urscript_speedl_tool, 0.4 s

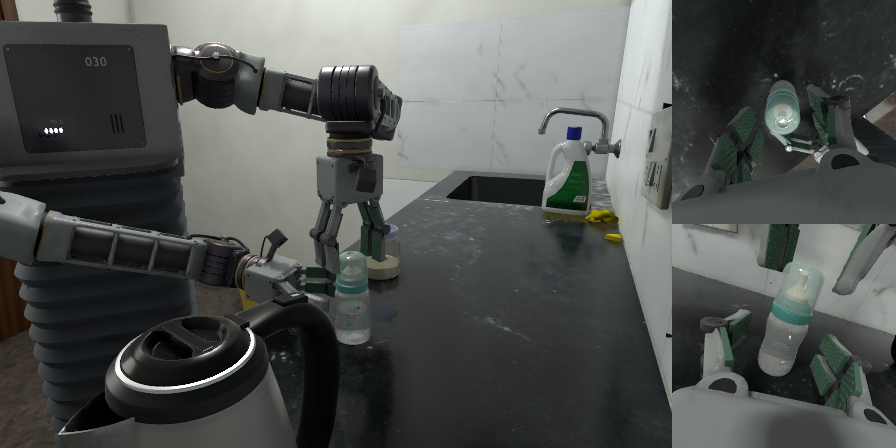R -9 318 648, 89 13 -43, -44 1 -90, 87. L 16 236 634, -1 100 0, -84 -1 -54, 69. Camera 377, -1 29 96, 100 3 0

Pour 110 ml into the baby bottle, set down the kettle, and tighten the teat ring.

speedl(in_tool([0.038, 0.000, -0.128, 0.00, 0.00, 0.00]), a=5) # right
rq_move(57) # right
speedl(in_tool([0.001, -0.001, -0.163, 0.00, 0.00, 0.00]), a=5) # left
rq_move(97) # left
